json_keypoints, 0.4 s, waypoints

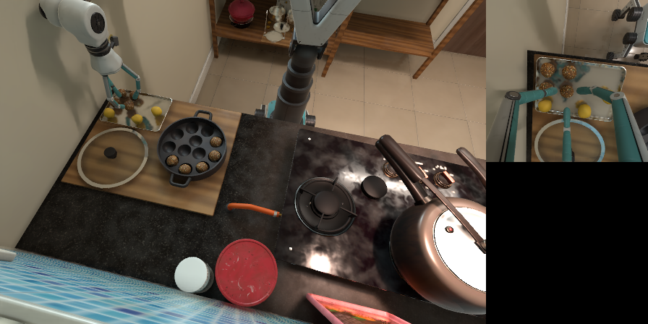R 372 -631 73, 0 -5 -100, 47 88 -5, 46, tips 0 -30 199, 26 15 199, -26 15 199. Base. Camera 909 -160 759, -46 -4 -89, -13 99 2
{"arm": {"points": [372.7, -624.2, 193.1, 356.7, -660.1, 75.0, 387.9, -601.5, 71.6], "thumb": [0.0, -29.6, 199.2], "index": [25.7, 14.9, 199.3], "middle": [-25.7, 14.7, 199.4]}, "base": [0.0, 0.0, 0.000]}

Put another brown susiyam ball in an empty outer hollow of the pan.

{"arm": {"points": [374.0, -625.0, 192.9, 350.9, -655.6, 74.5, 395.6, -606.4, 71.7], "thumb": [0.0, -29.2, 199.2], "index": [25.3, 14.9, 199.2], "middle": [-25.4, 14.6, 199.3]}, "base": [-0.1, 0.0, 0.000]}
